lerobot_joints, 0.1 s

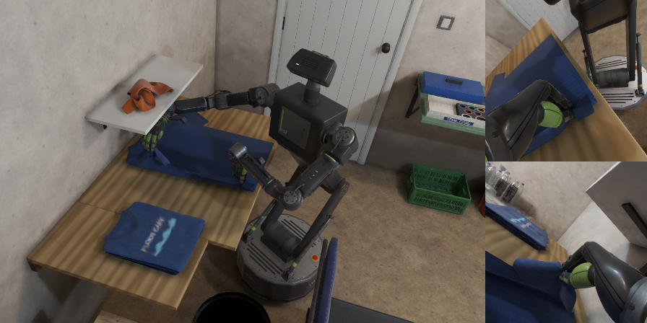R joints 4 59 7 78 118 -47 -68, 522 -481 119, 52 25 -82, 71 41 57, 0, tips 14 39 125, 22 51 126, 3 49 127, -12 47 122, -28 49 110. L joints 55 0 -73 96 78 -95 -59, 279 -105 57, 17 10 -98, 84 50 19, 0, tips 16 -38 125, 22 -52 126, 3 -49 126, -12 -47 122, -28 -49 109. Torso joints 412. Base. Camera 1257 836 1327, -55 -53 -65, -74 67 7
{"right_j1.pos": 4.5, "right_j2.pos": 59.2, "right_j3.pos": 7.2, "right_j4.pos": 77.6, "right_j5.pos": 118.1, "right_j6.pos": -46.8, "right_j7.pos": -68.5, "right_grip.pos": 0, "right_thumb_x.pos": 14.2, "right_thumb_y.pos": 39.3, "right_thumb_z.pos": 124.8, "right_index_x.pos": 22.0, "right_index_y.pos": 51.2, "right_index_z.pos": 126.0, "right_middle_x.pos": 2.8, "right_middle_y.pos": 49.3, "right_middle_z.pos": 126.6, "right_ring_x.pos": -12.4, "right_ring_y.pos": 47.0, "right_ring_z.pos": 122.0, "right_little_x.pos": -27.5, "right_little_y.pos": 49.3, "right_little_z.pos": 109.6, "left_j1.pos": 54.7, "left_j2.pos": -0.4, "left_j3.pos": -72.8, "left_j4.pos": 96.1, "left_j5.pos": 78.0, "left_j6.pos": -95.2, "left_j7.pos": -59.2, "left_grip.pos": 0, "left_thumb_x.pos": 15.8, "left_thumb_y.pos": -38.1, "left_thumb_z.pos": 125.0, "left_index_x.pos": 22.0, "left_index_y.pos": -51.8, "left_index_z.pos": 126.1, "left_middle_x.pos": 2.6, "left_middle_y.pos": -49.5, "left_middle_z.pos": 126.4, "left_ring_x.pos": -12.5, "left_ring_y.pos": -47.2, "left_ring_z.pos": 122.0, "left_little_x.pos": -27.7, "left_little_y.pos": -48.7, "left_little_z.pos": 109.4, "t1.pos": 411.7, "forward.pos": 0.0, "left.pos": 0.0, "turn_left.pos": 0.0}

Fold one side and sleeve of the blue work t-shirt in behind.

{"right_j1.pos": 0.9, "right_j2.pos": 58.5, "right_j3.pos": 11.6, "right_j4.pos": 77.7, "right_j5.pos": 120.2, "right_j6.pos": -48.6, "right_j7.pos": -71.0, "right_grip.pos": 0, "right_thumb_x.pos": 21.5, "right_thumb_y.pos": 85.1, "right_thumb_z.pos": 96.9, "right_index_x.pos": 17.5, "right_index_y.pos": 22.6, "right_index_z.pos": 111.1, "right_middle_x.pos": 5.7, "right_middle_y.pos": 34.3, "right_middle_z.pos": 117.8, "right_ring_x.pos": -12.4, "right_ring_y.pos": 47.8, "right_ring_z.pos": 122.0, "right_little_x.pos": -27.5, "right_little_y.pos": 49.3, "right_little_z.pos": 109.6, "left_j1.pos": 54.9, "left_j2.pos": -1.1, "left_j3.pos": -73.7, "left_j4.pos": 96.8, "left_j5.pos": 76.9, "left_j6.pos": -95.5, "left_j7.pos": -57.7, "left_grip.pos": 0, "left_thumb_x.pos": 21.3, "left_thumb_y.pos": -84.3, "left_thumb_z.pos": 97.0, "left_index_x.pos": 17.4, "left_index_y.pos": -22.8, "left_index_z.pos": 110.5, "left_middle_x.pos": 5.7, "left_middle_y.pos": -34.8, "left_middle_z.pos": 117.9, "left_ring_x.pos": -12.5, "left_ring_y.pos": -47.4, "left_ring_z.pos": 121.9, "left_little_x.pos": -27.5, "left_little_y.pos": -49.5, "left_little_z.pos": 109.3, "t1.pos": 411.7, "forward.pos": 0.0, "left.pos": 0.0, "turn_left.pos": 0.0}
